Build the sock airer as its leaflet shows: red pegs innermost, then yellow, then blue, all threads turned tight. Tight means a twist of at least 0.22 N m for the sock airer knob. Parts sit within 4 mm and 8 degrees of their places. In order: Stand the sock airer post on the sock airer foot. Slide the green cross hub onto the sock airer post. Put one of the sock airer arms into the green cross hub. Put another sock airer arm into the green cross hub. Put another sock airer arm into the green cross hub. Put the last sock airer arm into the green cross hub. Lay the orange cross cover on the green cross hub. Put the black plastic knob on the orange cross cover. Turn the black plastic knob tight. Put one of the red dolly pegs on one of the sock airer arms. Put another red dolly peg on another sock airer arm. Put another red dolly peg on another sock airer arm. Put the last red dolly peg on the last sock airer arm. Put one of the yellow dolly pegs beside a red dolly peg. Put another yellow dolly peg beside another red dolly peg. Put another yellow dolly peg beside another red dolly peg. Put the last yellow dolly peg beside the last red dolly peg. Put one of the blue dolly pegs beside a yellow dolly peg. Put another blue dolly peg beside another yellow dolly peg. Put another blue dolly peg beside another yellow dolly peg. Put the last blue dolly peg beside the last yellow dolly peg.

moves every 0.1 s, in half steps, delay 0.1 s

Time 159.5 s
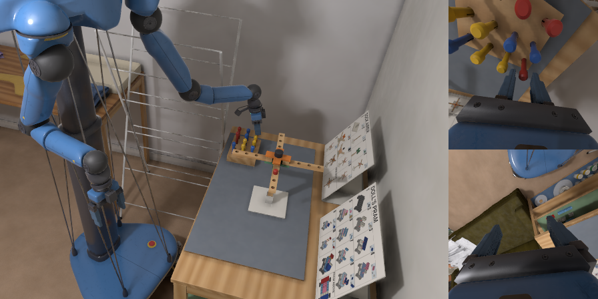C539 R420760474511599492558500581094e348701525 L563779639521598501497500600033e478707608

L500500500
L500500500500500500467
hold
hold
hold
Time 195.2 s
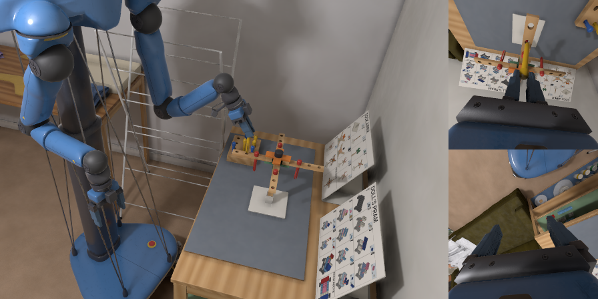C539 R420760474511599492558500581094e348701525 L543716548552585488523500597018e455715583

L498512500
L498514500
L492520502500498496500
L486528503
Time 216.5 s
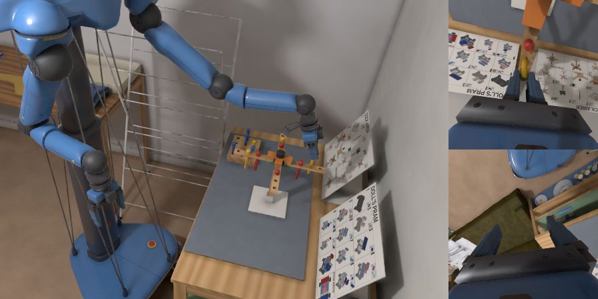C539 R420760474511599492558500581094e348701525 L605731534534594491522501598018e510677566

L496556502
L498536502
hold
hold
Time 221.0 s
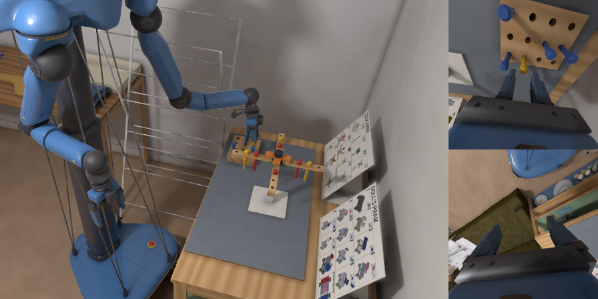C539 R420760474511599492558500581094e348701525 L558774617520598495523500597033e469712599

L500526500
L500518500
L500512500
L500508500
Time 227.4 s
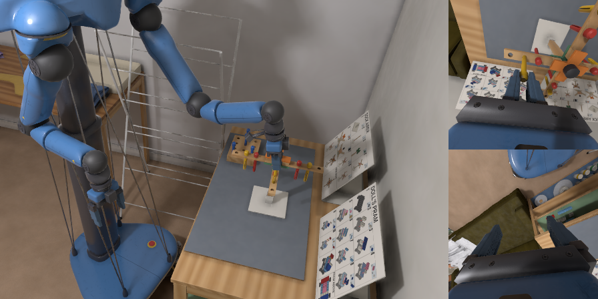C539 R420760474511599492558500581094e348701525 L565722508521598497522498597018e491691554

L502538502
L502566502
L500580502
L500580504
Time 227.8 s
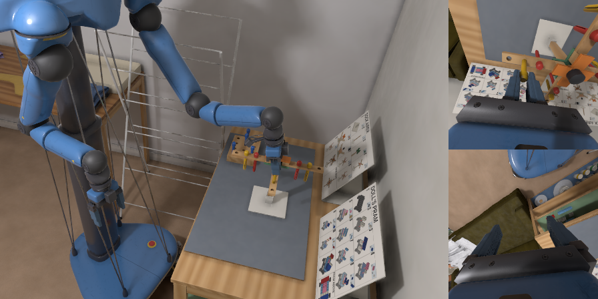C539 R420760474511599492558500581094e348701525 L565730508522598497522498597018e490692555

L500570504
L500554502
L500534502
hold
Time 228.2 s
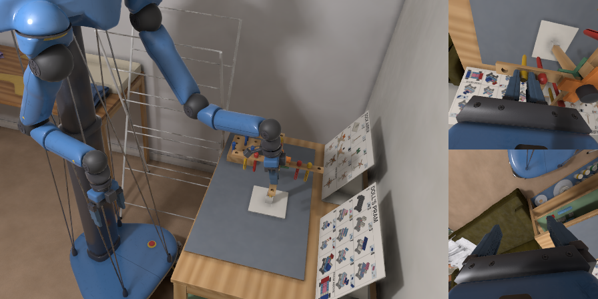C539 R420760474511599492558500581094e348701525 L565741509521598497522498597018e488694556

hold
L500502508498500502500
L501492514494500502512
L502492512
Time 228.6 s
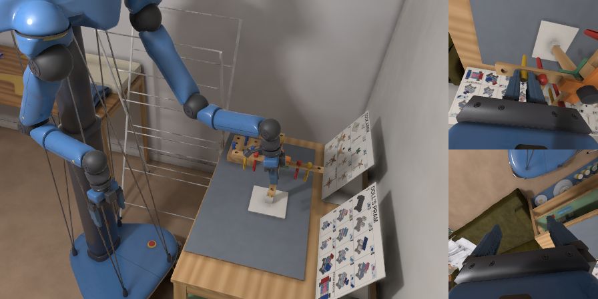C539 R420760474511599492558500581094e348701525 L565740510521598496522499597018e488695557

hold
L498498500
L498494500
L498476500
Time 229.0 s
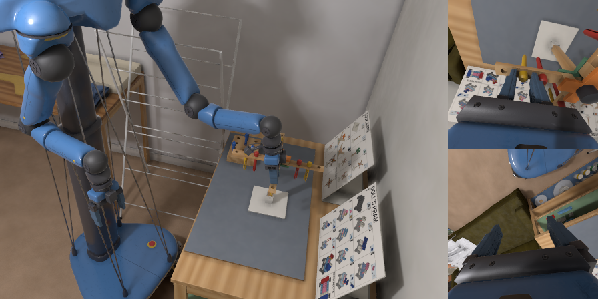C539 R420760474511599492558500581094e348701525 L566740511521598495522501597030e488695558

L500456504
L497444528
L494442556
L489462583
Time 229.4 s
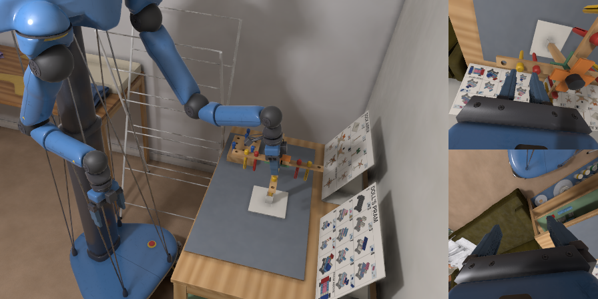C539 R420760474511599492558500581094e348701525 L565730515521598495522501597030e488695559

L486486597500500500503
L484506603
L486516603500502502500
L488524601
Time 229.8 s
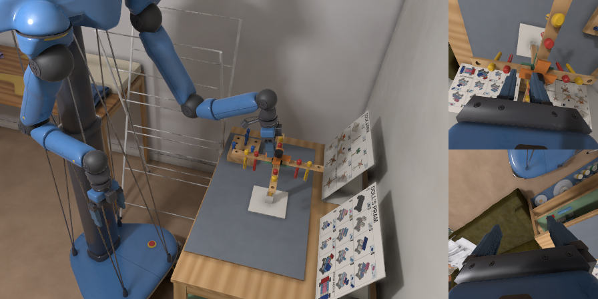C539 R420760474511599492558500581094e348701525 L562727536521598494523501597030e484702569

L490528598500500500500
L490534596
L490538594
L492540594
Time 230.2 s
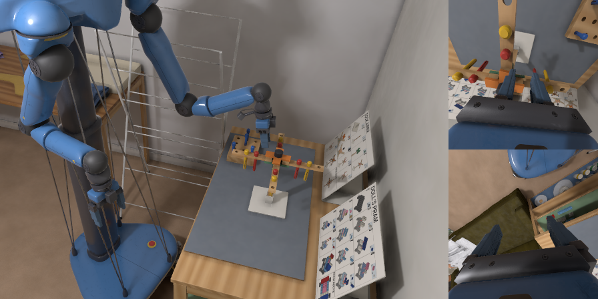C539 R420760474511599492558500581094e348701525 L560734557521598494523501597033e478708580

L492544594
L492546592
L492548588
L492552586
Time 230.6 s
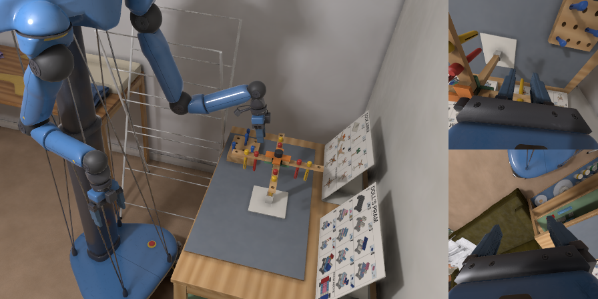C539 R420760474511599492558500581094e348701525 L558744578520598494523502597033e471711588

L492556586502500500500
L491560582
L493564576502500500500
L493566564
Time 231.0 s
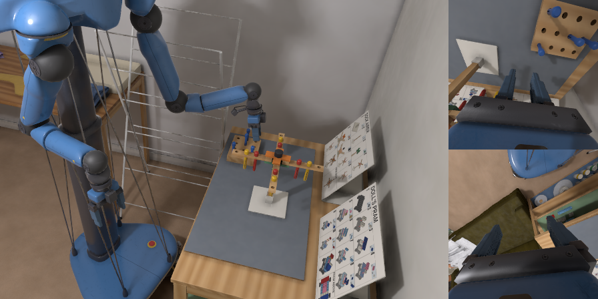C539 R420760474511599492558500581094e348701525 L556757596520598494523501597033e466713593

L494564550
L497554532502500500500
L499542516
L500530506
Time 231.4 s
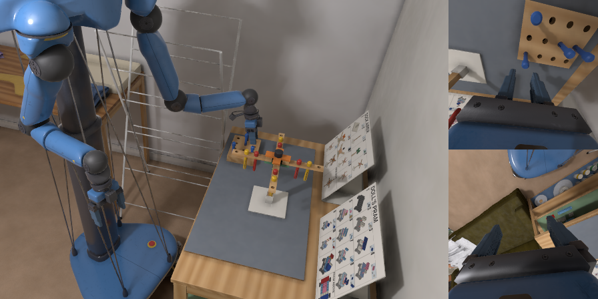C539 R420760474511599492558500581094e348701525 L555770606520598495524501597033e464713595

L500520502
L500508500
hold
hold
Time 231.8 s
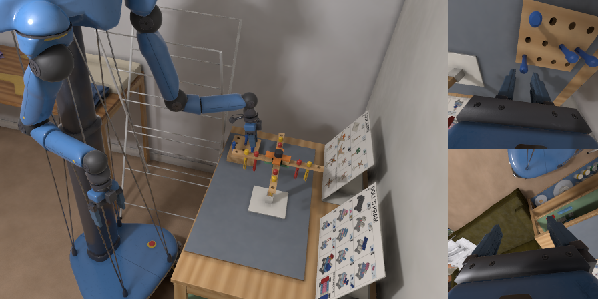C539 R420760474511599492558500581094e348701525 L555774606520598495524500597033e465713596

L500514500
L500526500
L500526500
L500518500
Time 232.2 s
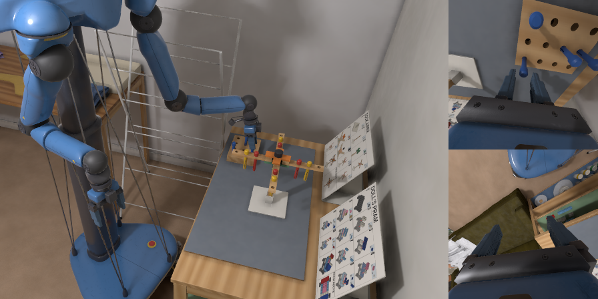C539 R420760474511599492558500581094e348701525 L555777606520598495524500597033e465713596

L500512500
L500508500
L498504500
L498502500
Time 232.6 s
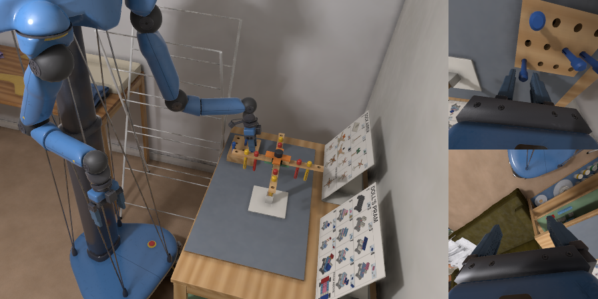C539 R420760474511599492558500581094e348701525 L555780606520598495524500597033e465713596

hold
L500500500500500500467
hold
hold
L500500500
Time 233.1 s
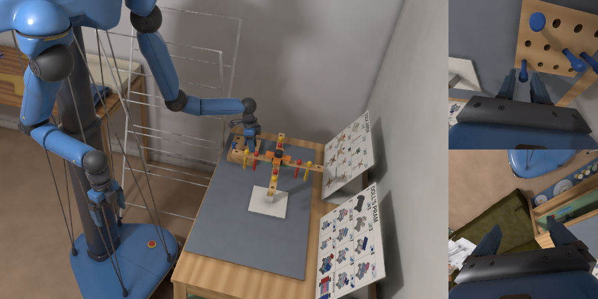C539 R420760474511599492558500581094e348701525 L555780606520598495524500597028e465713596

hold
hold
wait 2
L500476500
L500450500
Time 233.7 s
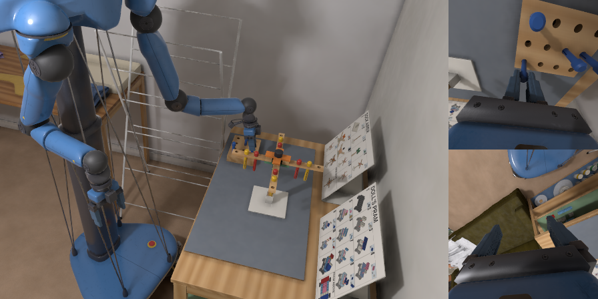C539 R420760474511599492558500581094e348701525 L555780606520598495524500597018e465713596

L508424498
L516408495502498496500
L534404491504498492500
L551410484504500490500
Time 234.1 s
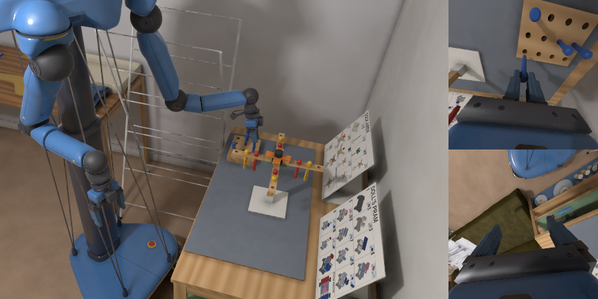C539 R420760474511599492558500581094e348701525 L557765606522597496523499597018e465713595

L563414477505500488500
L569418473505500486500
L571422469505500486500
L569424465505498486500
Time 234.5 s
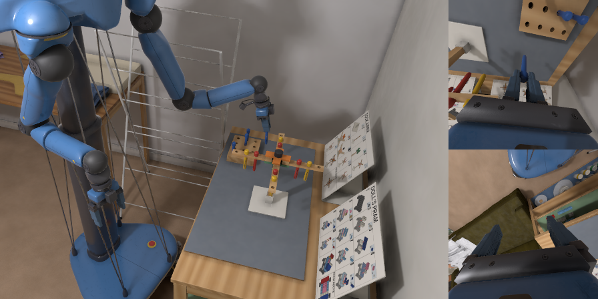C539 R420760474511599492558500581094e348701525 L570746601531595500522493597018e474710594

L564424457505498486500
L558428448503500486500
L545434434502500488500
L533440423
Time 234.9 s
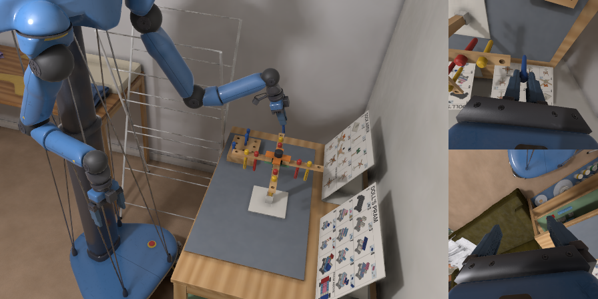C539 R420760474511599492558500581094e348701525 L584729592540591503520487597018e485704591

L514446411
L498452406498500500500
L488458402496500502500
L482464401494500504500
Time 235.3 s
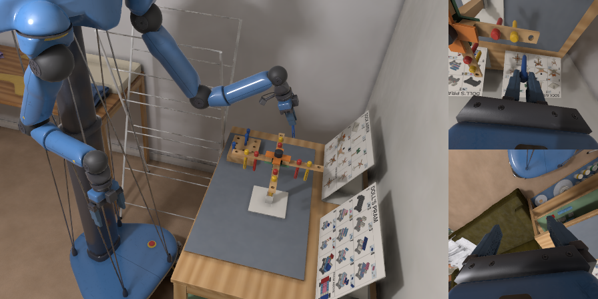C539 R420760474511599492558500581094e348701525 L588719576543590504520487597018e492700583

L476468401494502506500
L474472401496502506500
L472474399496500508500
L468478399496500508500
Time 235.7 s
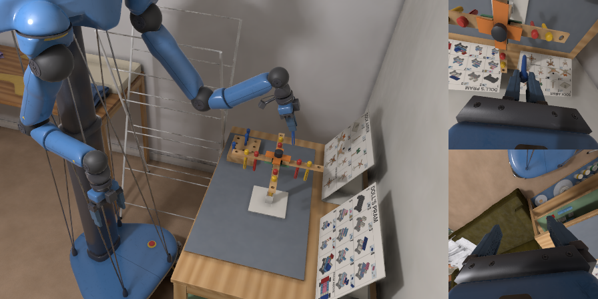C539 R420760474511599492558500581094e348701525 L583710551539592500521491597018e494696573

L466482399496500510500
L464486399494500510500
L462492399494502510500
L460498402497502512500
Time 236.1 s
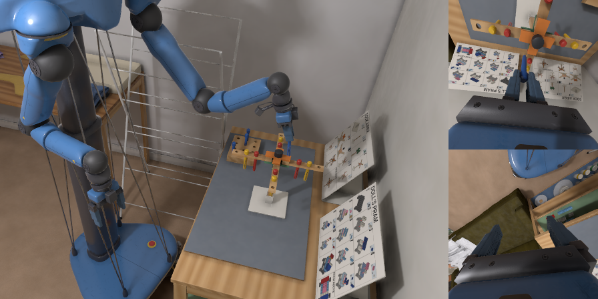C539 R420760474511599492558500581094e348701525 L576706529533594498521495598018e495691562

L458506406498500512500
L460516414498500512500
L467526431498500510500
L476534451498500508500
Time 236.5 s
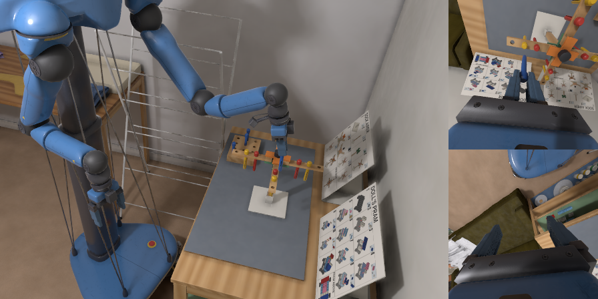C539 R420760474511599492558500581094e348701525 L567708508524597496522498598018e494687552

L487536473
L494530490
L498522498
L500516500
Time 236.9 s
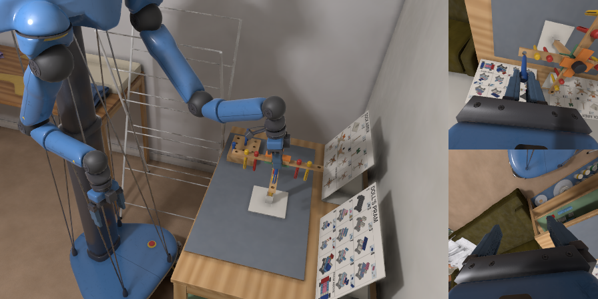C539 R420760474511599492558500581094e348701525 L563715501521598496522500598018e493687549

L500510500
L500506500
hold
hold
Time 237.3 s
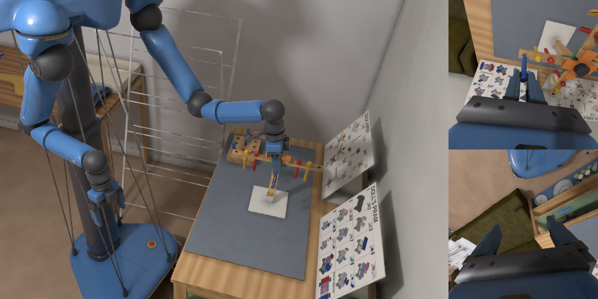C539 R420760474511599492558500581094e348701525 L563718501521598495522500598018e492688550

hold
L498506502
L498512502
L500514500
L500514498
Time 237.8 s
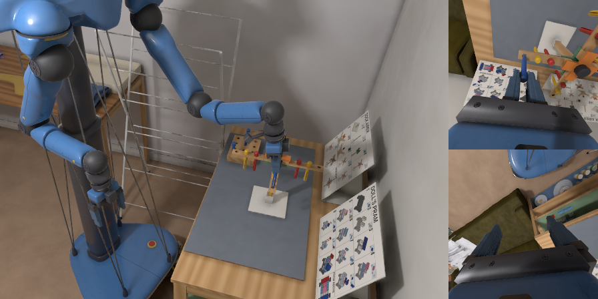C539 R420760474511599492558500581094e348701525 L563719501521598496522500598018e492688550

L498520492502500500500
L497532486
L498550492504500500500
L500568498
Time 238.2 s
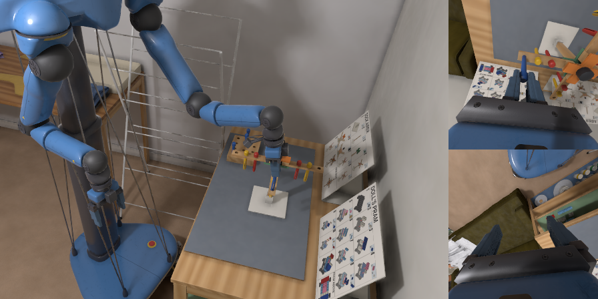C539 R420760474511599492558500581094e348701525 L563723499521598496522499598018e491688550

L500578502
L500580502
L500570504
L500556502
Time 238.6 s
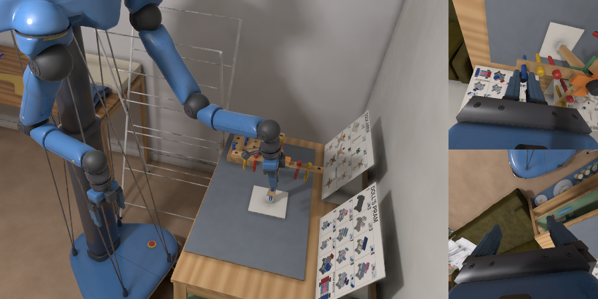C539 R420760474511599492558500581094e348701525 L563736499521598497522498598018e489690551

L498536502
L498518502
hold
hold
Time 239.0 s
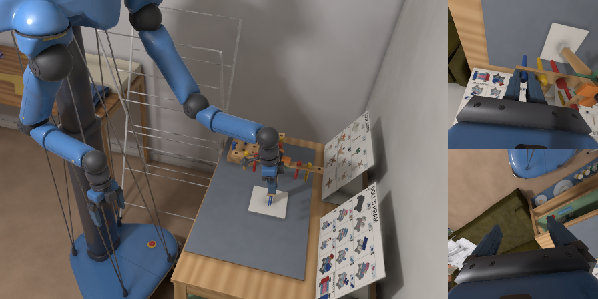C539 R420760474511599492558500581094e348701525 L563742499522598497522498598018e489691551

L500500510498500502500
L501488516496500502512
L502490512496500502500
hold
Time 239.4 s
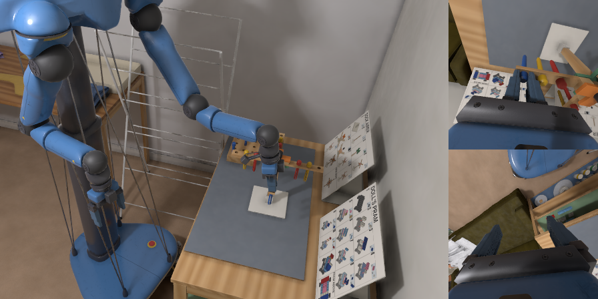C539 R420760474511599492558500581094e348701525 L563740500521598495522500598018e488692553

hold
L498494500
L500474500
L500452504
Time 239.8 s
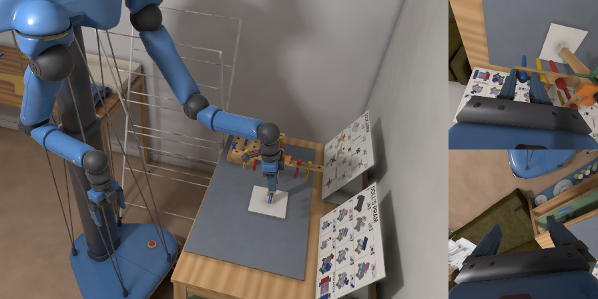C539 R420760474511599492558500581094e348701525 L563740501521598494522501598030e488692553

L493438530500502498500
L485440561498506494500
L478462585496506492500
L474488599496508492503
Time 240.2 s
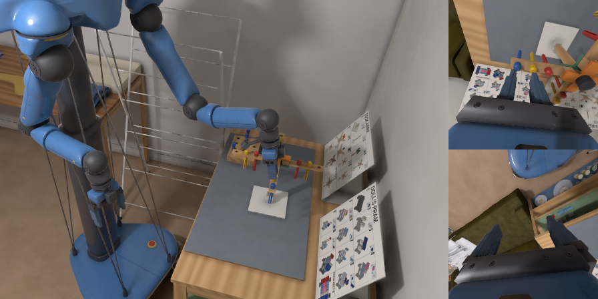C539 R420760474511599492558500581094e348701525 L562728507523597493524501597030e487695557

L474504605496508492500
L474514605496508492500
L474520603496508492500
L474522601498508492500
